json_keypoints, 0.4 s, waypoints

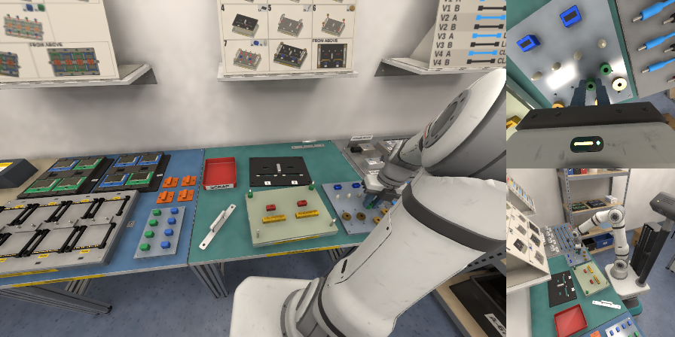R 385 -243 42, -1 0 -100, -17 -99 0, 18. Base. Camera 6 155 549, 73 4 -68, 6 -100 0
{"arm": {"points": [385.6, -242.3, 162.3, 388.2, -224.1, 42.2, 381.7, -261.2, 42.3]}, "base": [0.0, 0.0, 0.000]}

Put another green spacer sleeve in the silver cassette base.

{"arm": {"points": [367.6, -191.8, 199.7, 368.5, -182.5, 79.6, 365.7, -202.3, 79.7]}}
